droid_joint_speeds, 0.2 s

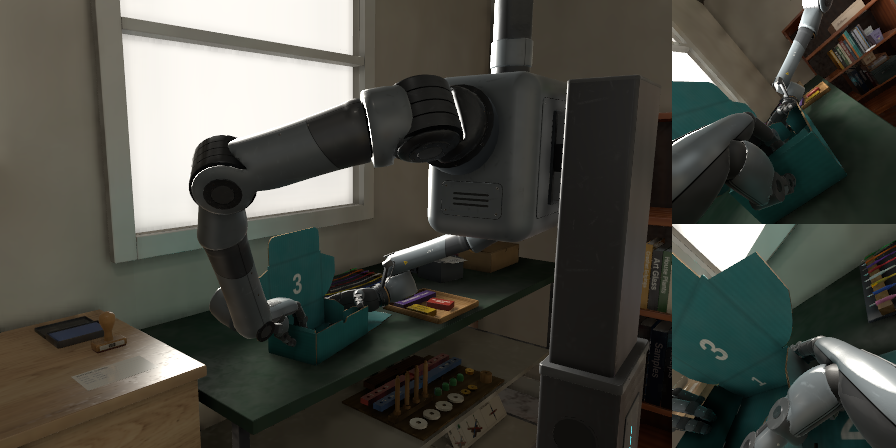R joints 19 39 -34 63 140 -47 -18, 542 -145 846, -15 97 -20, 98 11 -17, 96, tips 35 -31 113, 31 120 116, 6 117 123, -12 33 67. L joints 64 51 -118 88 41 34 19, 493 61 854, 8 -46 -88, -12 88 -47, 11, tips 16 -36 121, 25 -63 125, 6 -64 124, -14 -43 56. Torso joints 769. Base. Camera -291 869 1296, 63 -76 -16, -77 -63 0

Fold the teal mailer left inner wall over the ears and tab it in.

[0.00, 0.00, 0.00, -0.01, 0.00, 0.00, 0.00, 0.00, 0.000, 0.000, 0.000, 0.000, 0.000, 0.000, 0.000, 0.000, 0.000, 0.000, 0.000, 0.000, 0.18, 0.03, -0.07, 0.18, -0.04, -0.39, 0.10, 1.00, 0.000, 0.000, 0.000, 0.000, 0.000, 0.000, 0.000, 0.000, 0.000, 0.000, 0.000, 0.000, 0.000, 0.000, 0.000, 0.00]
